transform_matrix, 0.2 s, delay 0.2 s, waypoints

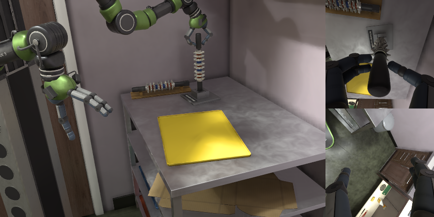R 304 -238 1080, 57 -6 -82, 82 -7 57, 126, tips 0 -75 146, 12 74 147, -12 74 147. L 487 651 1080, -1 -1 -100, 91 41 -2, 30, tips 0 24 129, 12 -23 130, -12 -23 130. Base. Camera 699 -939 1435, -24 89 -39, 97 22 -7
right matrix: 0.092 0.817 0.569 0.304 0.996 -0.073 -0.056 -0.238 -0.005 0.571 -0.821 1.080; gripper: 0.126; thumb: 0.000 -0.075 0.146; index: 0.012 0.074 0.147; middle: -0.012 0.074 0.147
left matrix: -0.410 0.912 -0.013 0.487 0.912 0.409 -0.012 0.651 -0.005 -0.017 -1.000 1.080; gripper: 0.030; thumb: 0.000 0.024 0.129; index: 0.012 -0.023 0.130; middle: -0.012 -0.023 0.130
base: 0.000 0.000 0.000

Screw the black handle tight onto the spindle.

right matrix: 0.091 0.817 0.569 0.304 0.996 -0.073 -0.055 -0.239 -0.003 0.572 -0.820 1.080
left matrix: -0.051 0.999 -0.003 0.488 0.999 0.051 -0.004 0.651 -0.004 -0.003 -1.000 1.081; gripper: 0.019; thumb: 0.000 0.019 0.130; index: 0.012 -0.015 0.131; middle: -0.012 -0.015 0.131
